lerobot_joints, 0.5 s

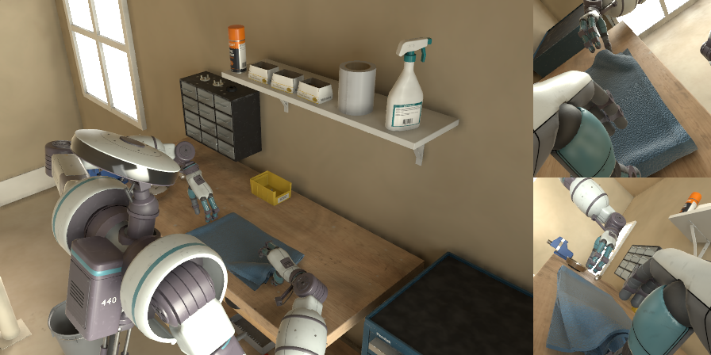R joints 26 25 -25 116 86 -50 -54, 542 63 65, 18 68 -71, 17 69 70, 80, tips 22 7 153, 30 108 155, 6 108 155. L joints 83 81 -79 99 124 -68 -82, 548 455 94, 1 -3 -100, -3 100 -3, 56, tips 21 -20 153, 30 -96 155, 6 -97 155. Torso joints 516. Camera -391 -1009 1255, 57 65 -50, 74 -67 -3
{"right_j1.pos": 26.4, "right_j2.pos": 24.7, "right_j3.pos": -24.9, "right_j4.pos": 115.6, "right_j5.pos": 86.2, "right_j6.pos": -49.8, "right_j7.pos": -54.0, "right_grip.pos": 68, "right_thumb_x.pos": 21.9, "right_thumb_y.pos": 7.1, "right_thumb_z.pos": 153.1, "right_index_x.pos": 30.0, "right_index_y.pos": 107.9, "right_index_z.pos": 154.5, "right_middle_x.pos": 5.9, "right_middle_y.pos": 108.0, "right_middle_z.pos": 154.5, "left_j1.pos": 83.3, "left_j2.pos": 81.3, "left_j3.pos": -78.6, "left_j4.pos": 99.3, "left_j5.pos": 123.7, "left_j6.pos": -67.8, "left_j7.pos": -82.4, "left_grip.pos": 47, "left_thumb_x.pos": 21.3, "left_thumb_y.pos": -19.7, "left_thumb_z.pos": 153.1, "left_index_x.pos": 29.9, "left_index_y.pos": -95.8, "left_index_z.pos": 154.5, "left_middle_x.pos": 5.8, "left_middle_y.pos": -96.7, "left_middle_z.pos": 154.8, "t1.pos": 515.9}

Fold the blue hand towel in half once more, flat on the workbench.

{"right_j1.pos": 26.8, "right_j2.pos": 23.7, "right_j3.pos": -24.8, "right_j4.pos": 114.5, "right_j5.pos": 85.9, "right_j6.pos": -48.9, "right_j7.pos": -54.2, "right_grip.pos": 67, "right_thumb_x.pos": 21.6, "right_thumb_y.pos": 7.0, "right_thumb_z.pos": 153.1, "right_index_x.pos": 30.0, "right_index_y.pos": 108.1, "right_index_z.pos": 154.5, "right_middle_x.pos": 6.0, "right_middle_y.pos": 108.1, "right_middle_z.pos": 154.6, "left_j1.pos": 88.4, "left_j2.pos": 72.3, "left_j3.pos": -82.2, "left_j4.pos": 102.1, "left_j5.pos": 114.9, "left_j6.pos": -58.0, "left_j7.pos": -61.2, "left_grip.pos": 47, "left_thumb_x.pos": 21.4, "left_thumb_y.pos": -19.7, "left_thumb_z.pos": 152.9, "left_index_x.pos": 30.0, "left_index_y.pos": -96.4, "left_index_z.pos": 155.2, "left_middle_x.pos": 5.9, "left_middle_y.pos": -96.9, "left_middle_z.pos": 154.3, "t1.pos": 515.6}
